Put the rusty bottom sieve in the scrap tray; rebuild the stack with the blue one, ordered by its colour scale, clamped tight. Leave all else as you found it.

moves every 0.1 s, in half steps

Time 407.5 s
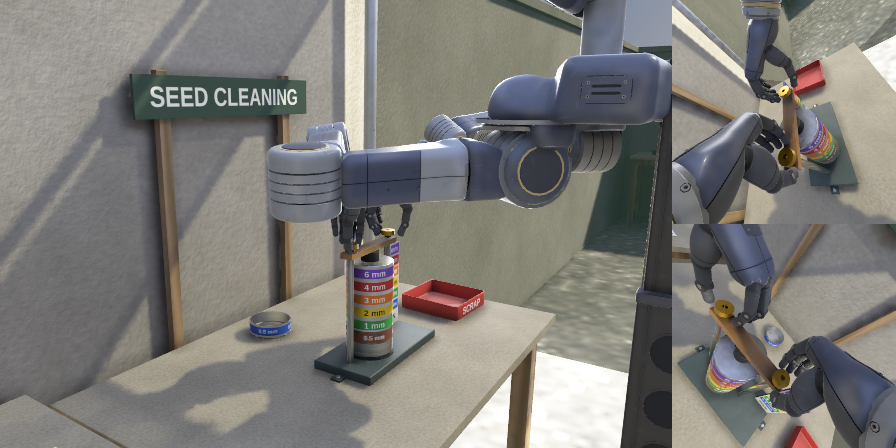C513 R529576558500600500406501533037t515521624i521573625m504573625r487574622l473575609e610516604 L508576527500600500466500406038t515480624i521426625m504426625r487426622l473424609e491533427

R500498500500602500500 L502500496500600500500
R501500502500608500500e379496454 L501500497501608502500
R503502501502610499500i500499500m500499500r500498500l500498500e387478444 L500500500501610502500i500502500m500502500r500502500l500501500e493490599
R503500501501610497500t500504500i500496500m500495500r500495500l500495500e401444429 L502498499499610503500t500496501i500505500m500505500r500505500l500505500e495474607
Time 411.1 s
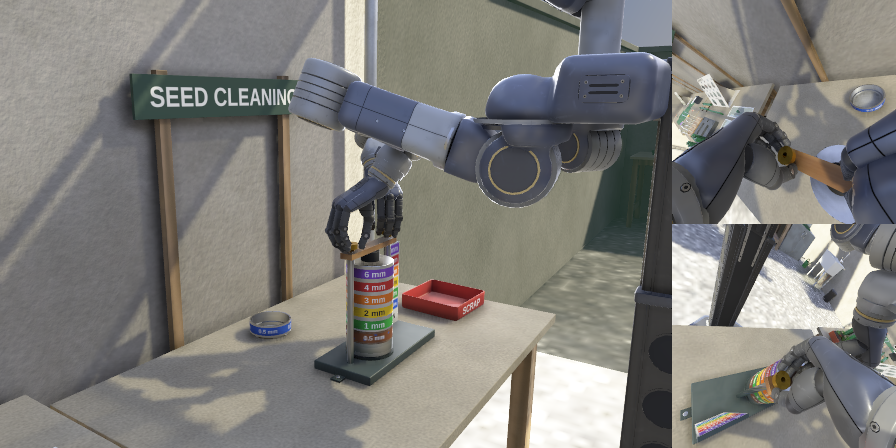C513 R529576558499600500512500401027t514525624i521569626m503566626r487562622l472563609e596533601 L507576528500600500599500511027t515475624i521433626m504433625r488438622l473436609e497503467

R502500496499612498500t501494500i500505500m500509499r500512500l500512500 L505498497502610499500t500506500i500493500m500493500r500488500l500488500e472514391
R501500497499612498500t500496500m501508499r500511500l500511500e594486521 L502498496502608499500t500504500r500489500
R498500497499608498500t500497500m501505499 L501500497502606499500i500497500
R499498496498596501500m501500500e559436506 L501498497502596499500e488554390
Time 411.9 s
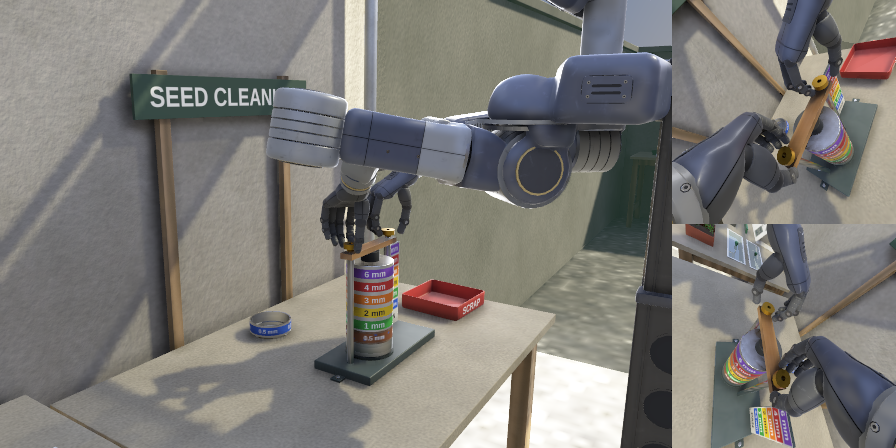C513 R529575558500600501406501467038t515520624i521574626m504573625r487574622l472576609e621515605 L508576527500600499533499406038t515480624i521427626m504426625r487426622l472424609e492514427

R499498498498572501500 L500498500503572501500
R498498501498574501500 L500498500500574500500e492584496
R498500501500578500500 L501500497500576500500e493612522
R499498498500584500500 L502502496500584500500
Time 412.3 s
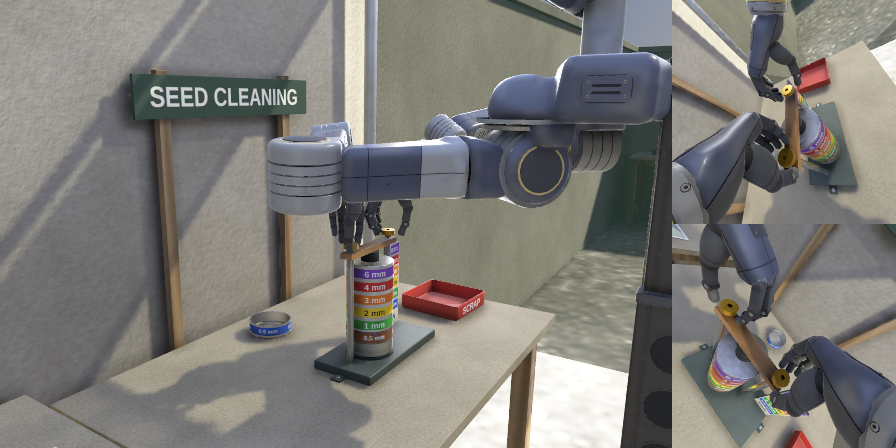C513 R529576558500600500404500528038t515520624i521574626m504573625r487574622l472576609e612512604 L508575527501600500472500404038t515480624i521427626m504426625r487426622l472424609e491531426

R499498498500596500500e395484470 L499502496499596503500
R500500500500606500500 L501500497501606502500
R501500502500610500500e383500449 L502498499500610500500
R503500501501610497500t500505500i500493499m500495500r500495500l500494500e396490443 L502500499500610500500t500495500i500506500m500505500r500505500l500505500e496482604
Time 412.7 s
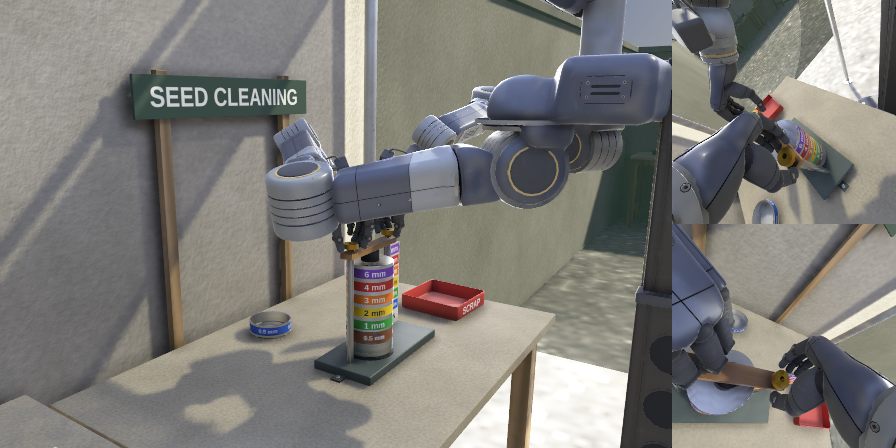C513 R528576558499600500449500586038t515520624i521574626m504573625r487574622l472576609e590510596 L508576527501600500414501449038t515480624i521427626m504426625r487426622l472424609e489538442

R503500501501610497500e412470434 L500498500501610502500
R503498498502594499500t500505500i500494500m500495500r500495500l500494500e437468443 L502498499501592502500t500495500i500506500m500505500r500505500l500505500
R503496498500552500500t500504500i500496500m500495500r500495500l500495500 L503498498498550501500t500496500i500506500m500505500r500505500l500505500
R503498498t500498500i500496500m500495500r500495500l500495500 L502498499499516503500t500496500i500506500m500505500r500505500l500505500
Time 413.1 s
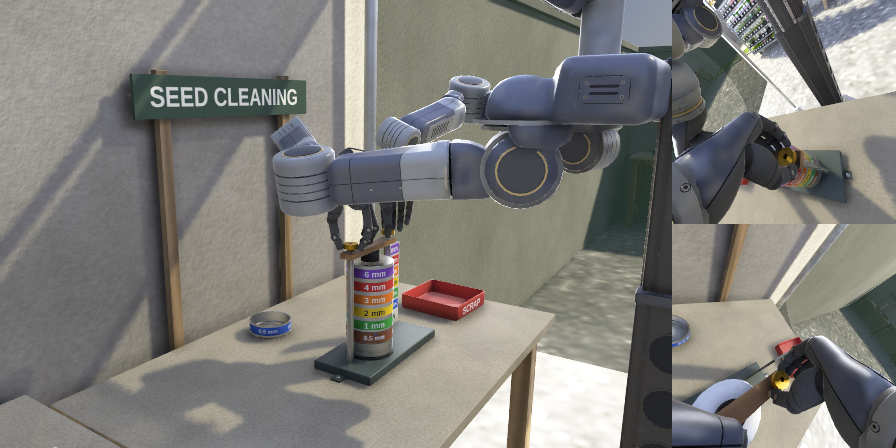C513 R528575558500600500510500600026t515525624i521567625m504567625r487568622l472569609e576505586 L507576527501600500400501510027t515475624i521434626m504432625r488432622l472430609e490534459

Ri500497500m500495500r500495500l500495500 L502498499t500501500i500506500m500505500r500505500l500505500
Ri501500500m500495500r500495500l500495500 Li499501499m500505500r500505500l500505500
R503500498500482500500t501507499i500497499m500499499r500496500 L502500499500482500500m500503500r500505500l500505500
R501500497500442500500t501514497i500494498m500498498r500497500e533486521 L502500499500440500500t500492498i499506498m501501499r500506500l500505500e492510445
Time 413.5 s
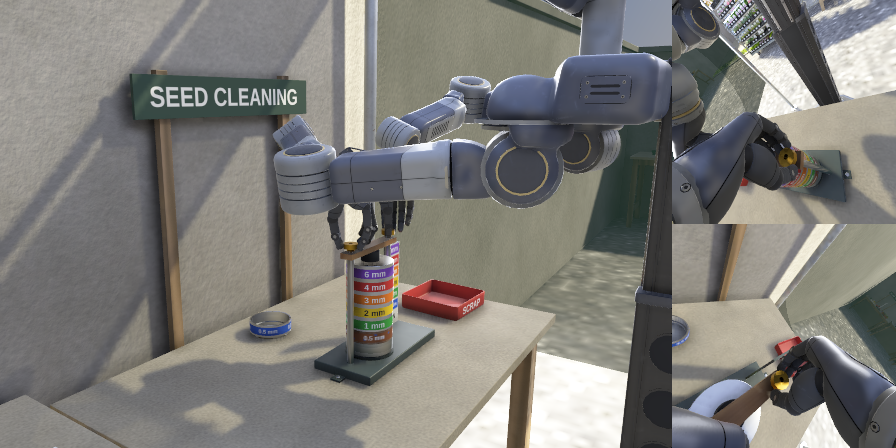C513 R529575558500600500509500600027t515523624i521566626m504564626r487562622l472563609e577505586 L508575527500600500400500509025t515476625i521436626m503437626r487438622l472436609e490534458

R501500497500406500500t502519495i499491497m500497498 L501500497500404500500t501485497i500510498m501502498
R505498497500392500500t500515497 L502498496500392500500t501481495i500512497m501503498e497510396
R505498497500392500500t500515496m500496499e600518562 L503498498500390500500t503482496m500505498
R503498498500394500500i500490497e608546562 L504498499500394500500t505484496i499512497m500506498
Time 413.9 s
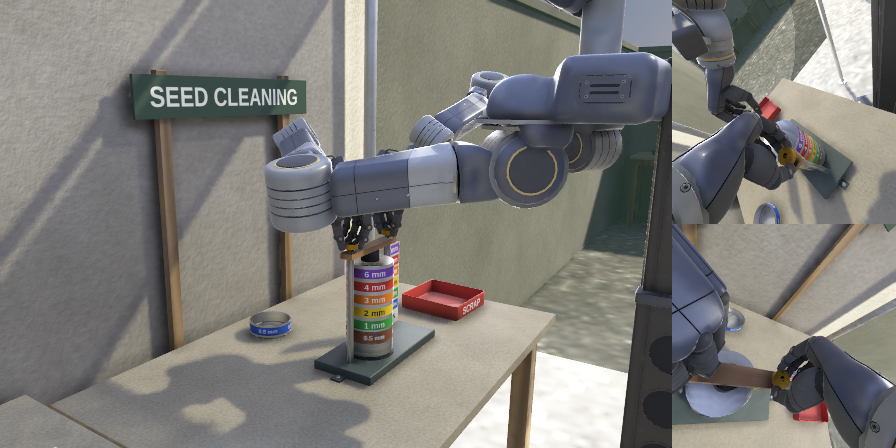C513 R529576558501600500436500577022t516528624i521566625m504565625r487560622l472562609e593504596 L507576527500600500423500436021t512472624i522436626m504436625r488443622l472440609e489535437

R504498499498400501500m500495498e612560554 L504498499500400500500i499513496
R504498499499410503500 L504498499500408500500t506484496e508448444
R504498499499416503500 L504498499503416501500e509430463
R503498498500420500500 L506498498503422501500
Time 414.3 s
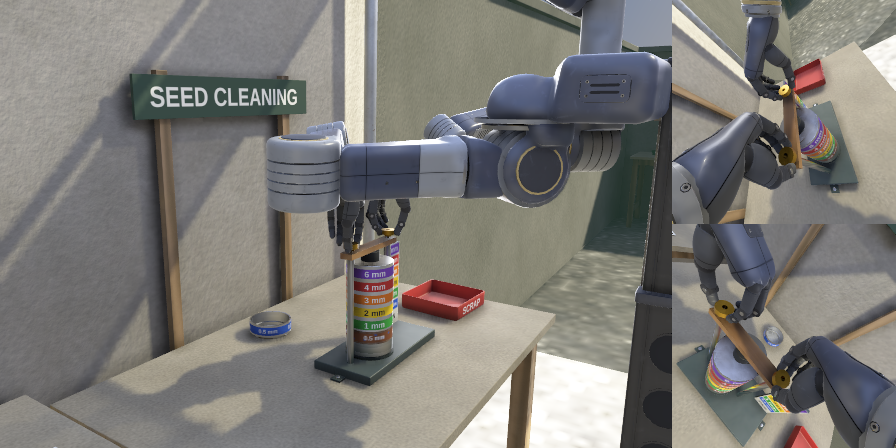C513 R529576558500600500404500527021t516529624i522566625m504565625r487560622l472562609e614513604 L508575527500600499474499403021t514473624i522436626m504437625r488443622l472440609e491525425

R504498499500422500500 L506498498500424500500e502450503
R504498499498424501500 L506500498499424498500e497480524
R504498499498424501500t499512496m501494498 L506500498500422500500
R504498499498422501500e496560505 L506498498500420500500
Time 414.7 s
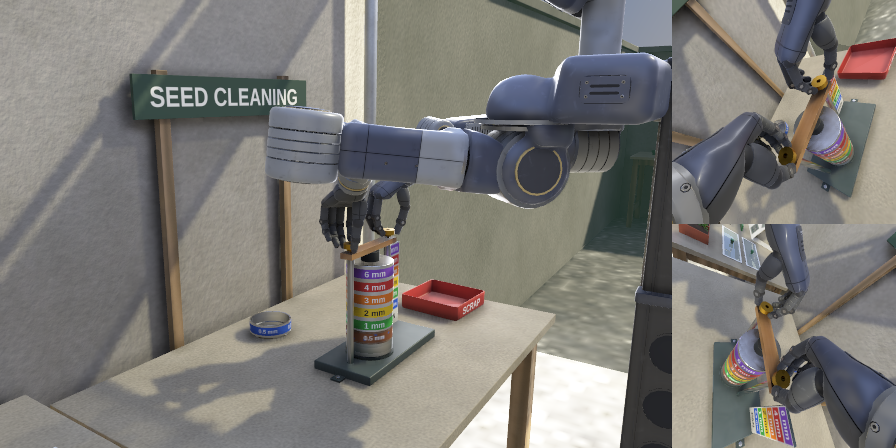C513 R529576558500600501405501470021t515529624i522566625m504565625r487560622l472562609e621520606 L507576527501600500530500405021t514473624i522436626m504437625r488443622l472440609e491518428

R504498499498418501500 L504498499500418500500
R504498499500408500500e453554498 L504500499498408501500
R504498499500398500500t500510498i499493498m500495498 L504500499498398501500t506483495m500504498e501486623
R503498501500392500500t501509498 L504498499498392501500
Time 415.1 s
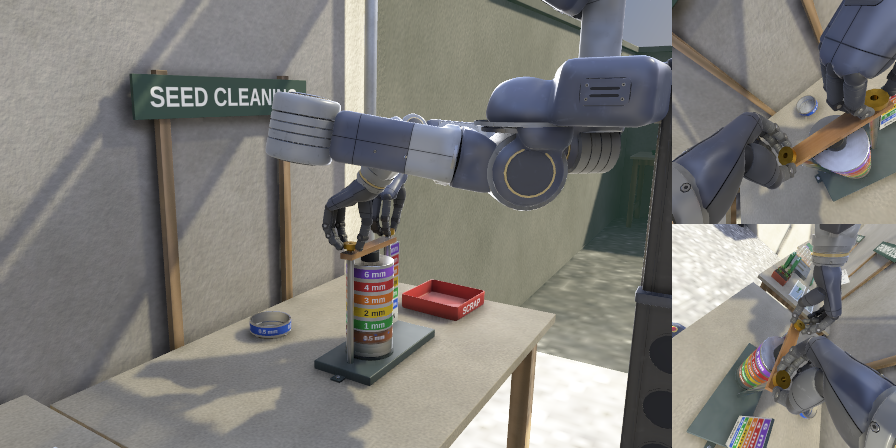C513 R529575558500600500451500413022t514528623i521565625m504565625r487560622l472562609e612531605 L507575527501600500587499451021t515473624i522436626m504437625r488443622l472440609e490514447

R503498501500390500500t502511497i499493498 L504500499498390501500e521484624
R504498499501388502500t501510498 L504500499498388501500e539450614
R504498499501390502500i500494499m500496499 L504498499499390503500t504485496i499512496m500503499e548438598
R504498499500424500500t500505499i500497499m500498499 L503498501499424503500t502493499i499506499m500501500e537456562
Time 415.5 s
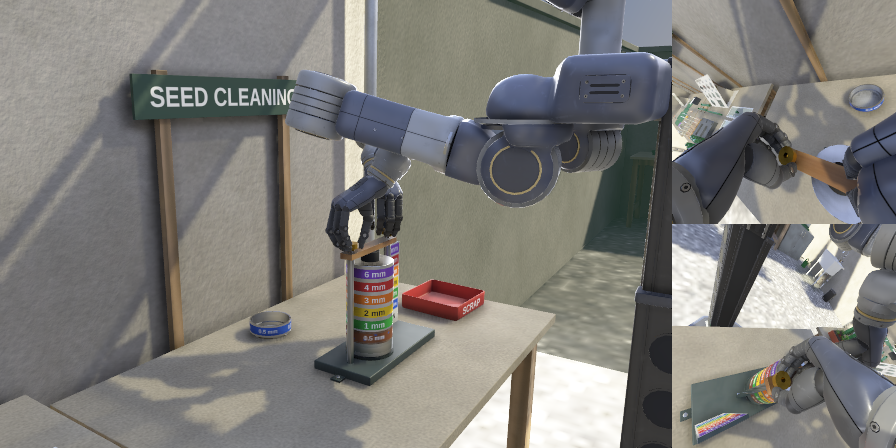C513 R529575558500600499530500405022t514527624i521564625m504564625r487560622l472562609e591532599 L507575527500600500595500530021t516472624i522436626m504437625r488443622l472440609e497506470

Rt500501500i500501500m500501500 Lt500501500i500500499m500499500
R503498498503528501500t500499500i500503500m500503500r500502500l500502500 L504498499500526500500t500502500i500498500m500498500r500498500l500498500
R503500498503578501500t500498499i500504500m500504500r500504500l500504500e566506530 L504500499500576500500t501503500i500497500m500497500r500496500l500496500e487482449
R503500498502604499500t500497499i500505500m500505500r500505500l500505500 L504500499500602500500t500504500i500497500m500496500r500495500l500495500e474496419
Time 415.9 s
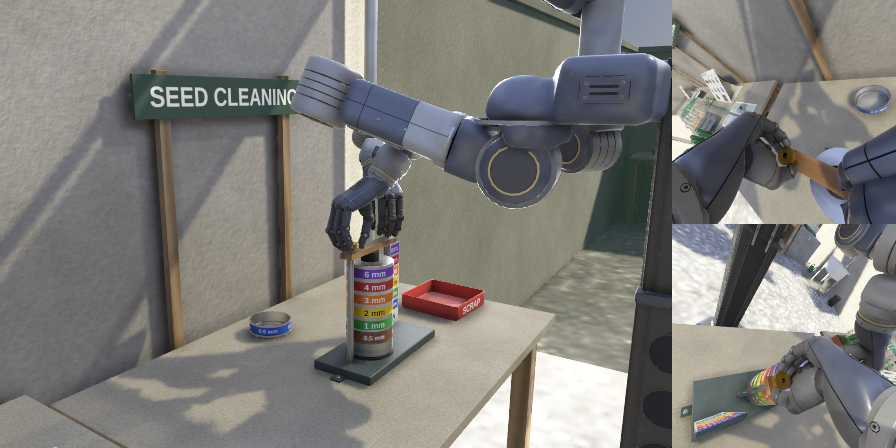C513 R529576558500600500517500401026t514525624i521567625m504567625r487562622l472564609e595532600 L507576528500600500599500517026t515475624i522433626m503434625r488441622l472439609e497502468

R503498498500610500500t500495500i500505500m500506500r500511500l500511500 L506498498500608500500t500506500i500492500m500492500r500488500l500487500
R501498497500608500500t501496501i500504501r500510500l500510500e592492522 L503498498500606500500i500494500r500488500
R499498498498602501500i500503501 L502498496500602500500r500490500l500490500e480532385
R501498497499594503500i500502500e566452508 L501498494502596499500t500501500m501499500r500495500e484556385
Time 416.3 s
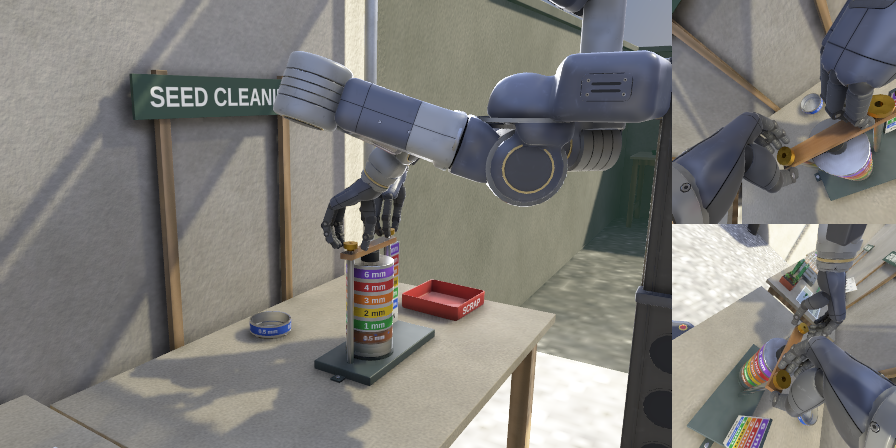C513 R530575558501600500449501414036t514521624i521572625m504573625r487572622l472574609e614530606 L508575528500600499586500449038t515480624i522426626m503427625r487429622l472427609e492504445

R499500496501586502500e547426502 L499500496502586499500
R499498496500580500500 L501500497502580499500
R501500497498576501500e510440493 L501500497500576500500t500499500i499501499
R502500499498574501500e496482498 L499498498500572500500
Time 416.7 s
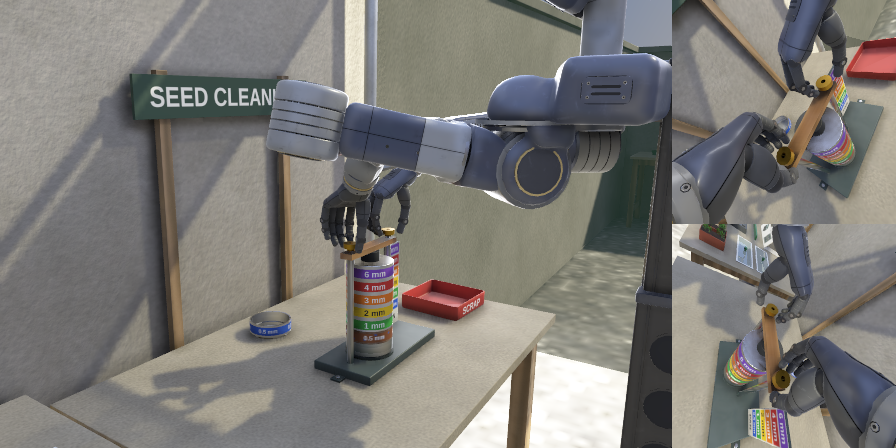C513 R529575558500600501408501460037t515520624i521573625m504573625r487574622l472575609e621515605 L508575527500600500539500408039t515480624i521426626m504426625r487426622l472424609e492512428

R502498499499572498500e478500500 L500498500502570499500
R499498498500574500500 L502500499502572499500e494572487
R497498499500576500500 L501500497501576502500e492608506
R499498498500578500500 L499500496501580502500e493610529
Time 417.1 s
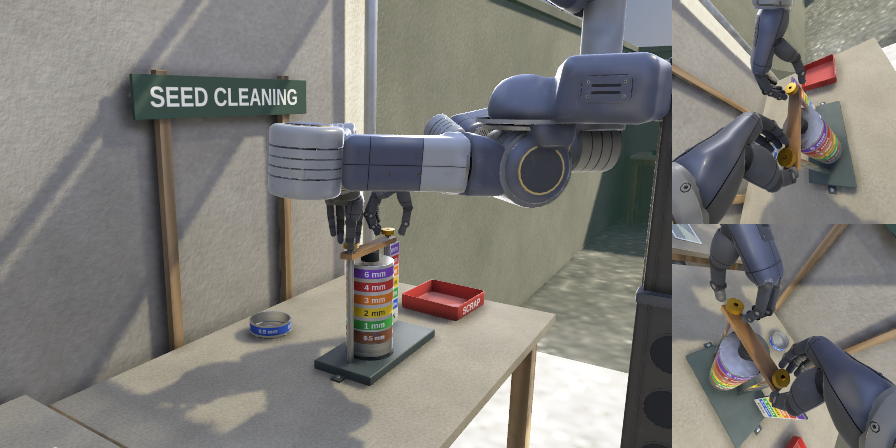C513 R529575558501600500402501521038t515520624i521573625m504573625r487574622l472575609e614512604 L508575527500600500479500402038t515480624i521427625m504426625r487426622l472424609e491527425

R499498498500590500500 L499500496500590500500
R500498500501602502500 L501500497498602501500
R501500502500608500500e382496455 L502500499501608502500e489512590
R501500502500610500500t500503500i500498500m500498500r500497500l500497500e389500447 L502500499501610502500t500498500i500501500m500502500r500503500l500502500e492488598
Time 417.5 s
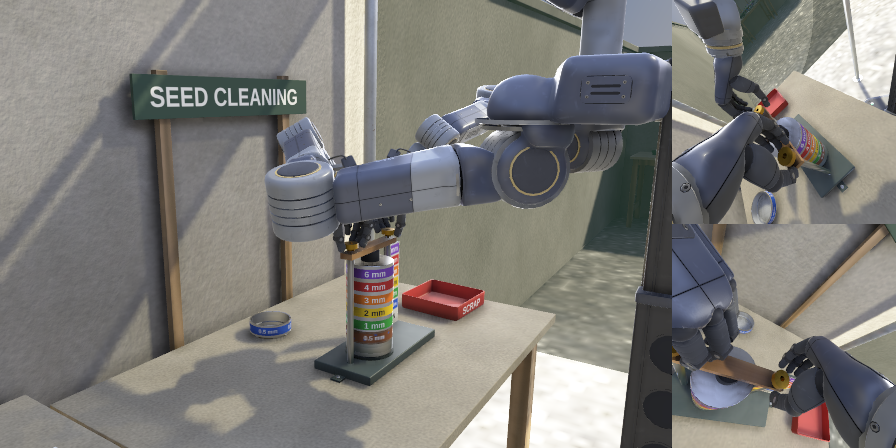C513 R529575558500600500440500580038t515520624i521573625m504573625r487574622l472575609e592509597 L508575527500600500419500441038t515479624i521427625m504426625r487426622l472424609e490538439

R502500499502610499500t500506500i500496500m500496500r500495500l500494500e403484440 L502498499501610502500t500495500i500504500m500505500r500505500l500505500e499474605
R504502499501608497500r500495500e423468436 L502498499500606500500r500505500
R503498498500574500500t500505500i500496500m500496500r500495500l501494500 L502498499498572501500t500496500i500504500m500505500r500505500l501505500
R503498498500530500500t500504500i500496500m500496500r500495500l501495500e483492482 L502498499499530503500t500496500i500504500m500505500r500505500l501505500
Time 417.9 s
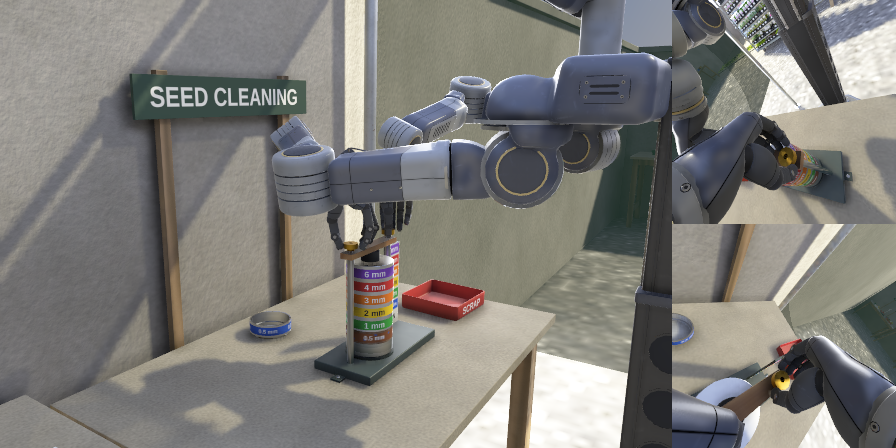C513 R528575558500600500508500600028t515526625i521569625m504569625r487568622l472569609e577506586 L507575527501600500400501508029t515475624i521431625m504432625r487432622l472429609e490533458

Rt500499500i500496501m500496501r500495500l500495500 Lt500501500i500504500m500505500r500505500l500505500
Ri500496501m500496501r500495500l500495500 L503498498500500500500i500504500m500505500r500505500l500505500
Ri500499500m500495500r500495500l500496500 Li500504500m500505500r500505500l500505500
R500498500500496500500i500500499m500494500r500495500l500495500 L502500499500496500500i500504500m499500500r500505500l500506500
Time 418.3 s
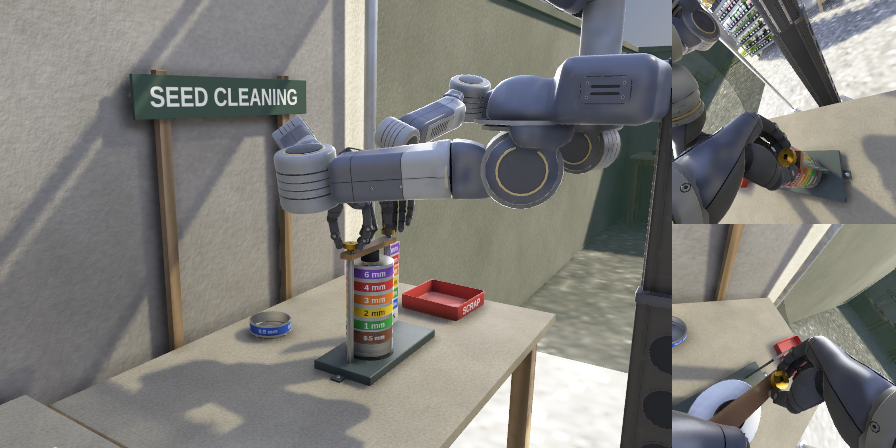C513 R529575558500600500510500599025t515525625i521566626m504564626r487562622l472563609e576505585 L508575527501600500401501511025t515476625i521436625m504437626r487438622l472435609e490533459

R501500497500464500500m500494500r500495500l500495500 L502500499499462503500i500502500r500506500l500506500
R501500497498420501500t500504499i500496499m500499499r500497500l500498500e550484531 L502500499499420503500t500493499i500502499m500502499r500502500l500503500e491510424
R502498496498396501500t501510498i500493499m501499498r500499500 L502500499500396500500t501487497i500505498m501505498
R501498494500390500500t501515496i499490498m501498498e591514559 L502500499502390499500t501482495i500508497m501507498e500506396
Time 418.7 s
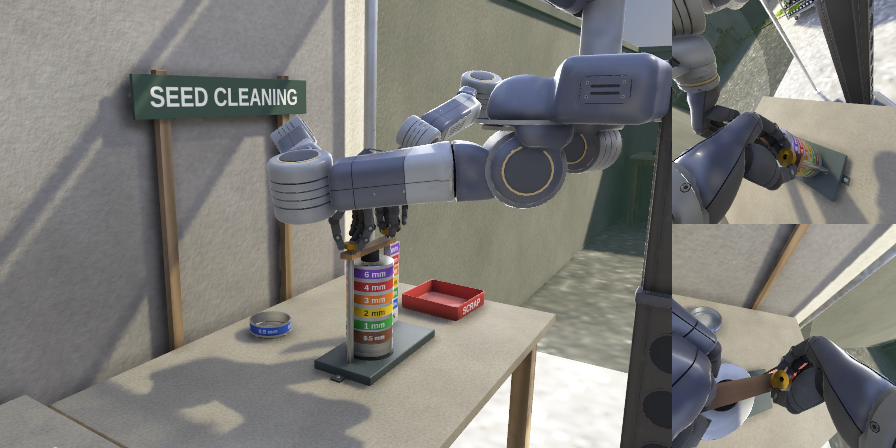C513 R529575558500600500472500596023t515526624i521566625m503562626r487557622l472559609e586502591 L508575527499600499404499472024t515475624i521436625m504436626r487443622l472440609e489535446

R502498496500392500500t501517496i499488497m501495498e603540563 L502498499502390499500
R504498495498394501500e613558559 L502498499500394500500i499508498m500508498r500501500
R504498495498402501500t502515496m500494498 L503498501500402500500i499509498m500508497e508452434
R504498495500414500500 L502498499501412502500
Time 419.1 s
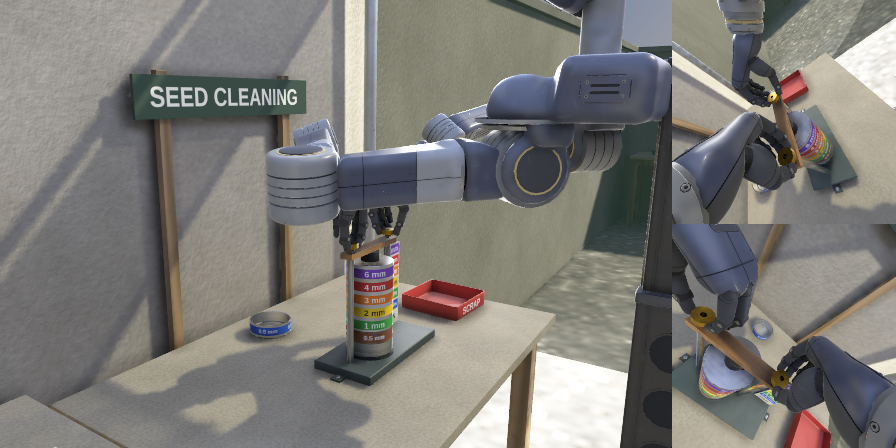C513 R529575558500600500408500539021t514529624i521566626m504563626r487558622l472559609e609511603 L508575527500600499460499408021t515473624i521437625m504436626r487443622l472440610e491529427

R504498495500420500500 L503498498503420501500t501490498i500506499m500506498e509430477
R504500495500424500500t502514496i499487496 L503498498502424499500t501489498i500506498
R505498497498426501500 L503500498499426498500t501487497i499507498m501507498e499468513
R505498497497426499500 L503500498499426498500t502485496i499508497m501508497
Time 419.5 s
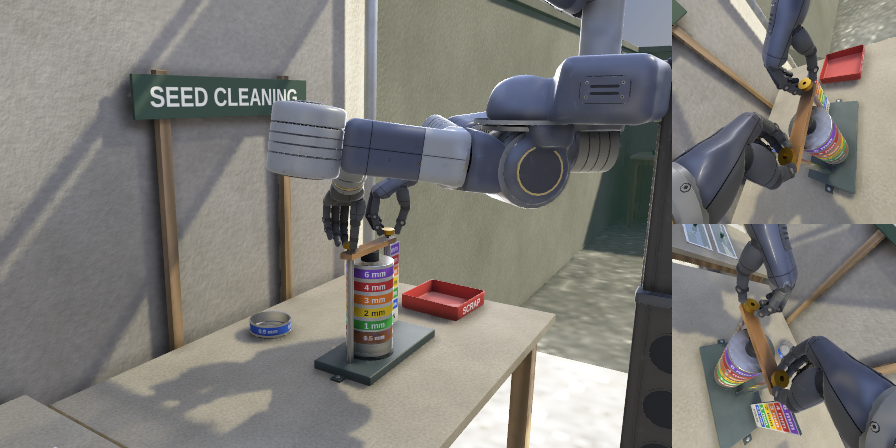C513 R529575558500600501401500483020t515529624i521566626m503563626r487558622l472559609e621517605 L508575527500600500517500401021t515473624i521437625m504436626r487443622l472440610e492517425

R505498497499424498500e498546504 L503500498500422500500t502485496i499509497
R507498495499420498500 L503500498498418501500
R507498495499414498500e464552500 L503500498498414501500
R508498497499404498500e438546494 L503500498499404498500
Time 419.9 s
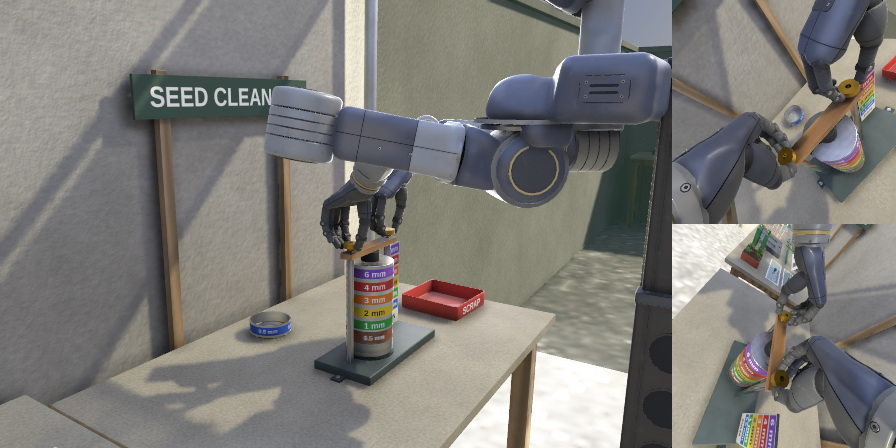C513 R529575558499600500428500431020t515529624i520566626m503563626r487558622l472559609e618528606 L508575528500600500569500428021t516472624i521437625m504436626r487443622l472440610e490513438

R508498497501394497500e417534489 L503500498499394498500
R508498497501388497500e399520479 L503500498497388499500
R506498498501388497500e393504471 L505500497496388501500e525484618
R507498500501388497500 L505500497496388501500e540454606
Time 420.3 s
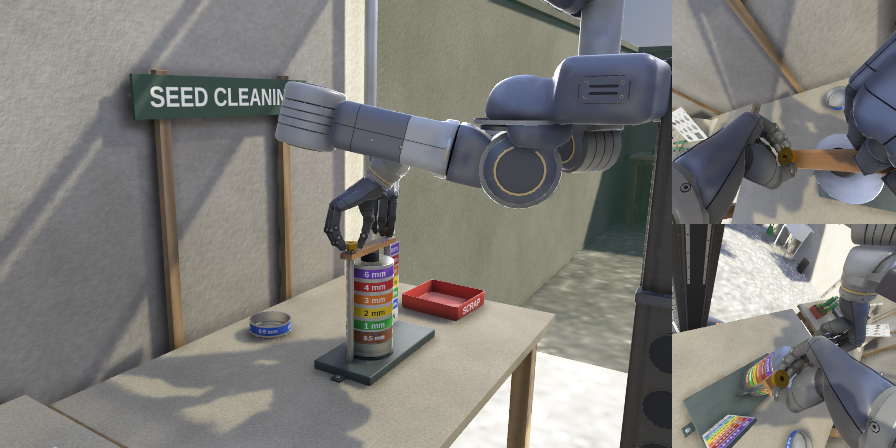C513 R529575558499600500499500400020t514529624i520566626m503563626r487558622l472559609e599533602 L507575528500600501600500500021t516473624i521437625m504436626r487443622l472440610e493510463

R507498500501402497500t502509498i500491498m501496499 L505498497498402501500t501490497i500506498m500505498e537468579
R507498500501446497500t501502500i500498500m500499500 L505498497498446501500t500498500i500501500m500501500
R507498500501498497500t501499500i500502500m500501500r500501500l500501500 L506498498497498499500t500501500i500499500m500499500r500499500l500499500
R507498500502554499500t500498500i500503500m500503500r500503500l500503500 L506498498499554498500t500502500i500498500m500498500r500497500l500497500e491486465
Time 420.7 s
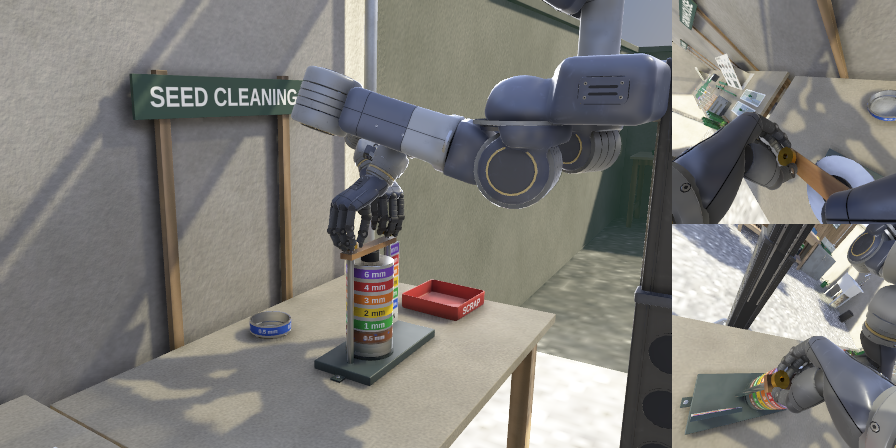C513 R529575558500600499539500408023t514527624i521567626m503563626r487558622l472559609e589531598 L507575528499600500592500539024t516474624i521435625m504435626r487443622l472440610e498506472

R506500498502592499500t501497500i500504500m500504500r500504500l500504500e580510533 L507500500499592498500t500503500i500497500m500496500r500496500l500496500
R505498497500608500500t501496500i500505500m500506500r500507500l500508500e597506533 L506498498500608500500t500505500i500495500m500493500r500492500l500493500
R502498496500612500500t501494500i500505500m500509499r500512500l499514500 L505498497500610500500t499505500i500492500m500492500r500488500l499486500
R499500496499612498500t500496500m501509499r500512500l500512500e593480519 L502500496500608500500i500493500m500495499r500488500l500489500e474534377
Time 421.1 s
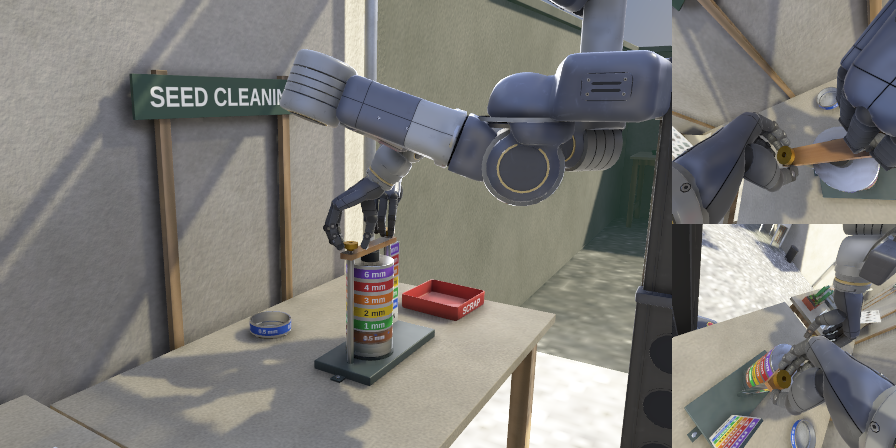C513 R530575558500600501467501406034t515523624i521572626m503571626r487566622l472568609e608532604 L508575528500600499594500466034t516478624i521430625m504428626r487434622l472432610e494502454

R499500496497608499500m501504499 L501500497502604499500i500497500l500492500
R499498496498594501500t500499500m501500500e556430503 L499498496502594499500m500500499
R501496494498582501500m500498500 L501498497502582499500e500538418
R502498496500578500500i500499499m500498500e514426493 L501500497502576499500e498558433
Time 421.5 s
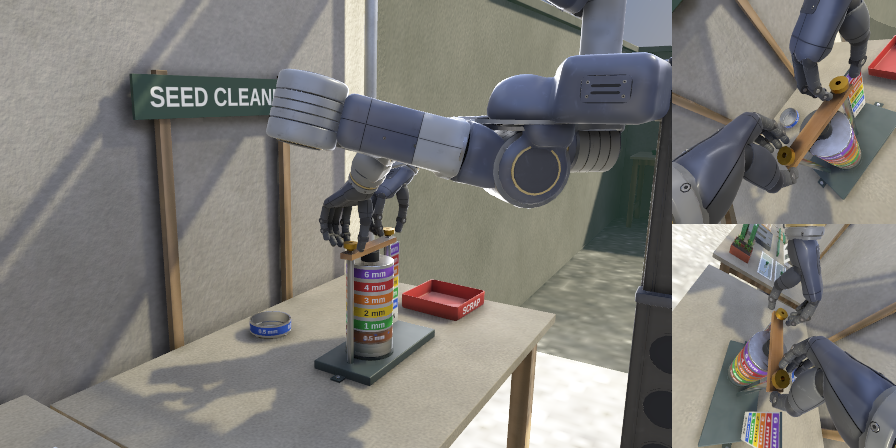C513 R529575558500600500413500450039t515520624i521574626m504575625r487574622l472576609e621519606 L508575527500600499549499413039t515480624i521426626m504426625r487426622l472424610e492510432

R502500496500574500500e497470495 L499498498502574499500
R501500497500572500500e482514502 L499498498503572501500
R500500500500574500500e466528504 L499498498501572502500
R498500501498578501500 L502498499500576500500e492578503
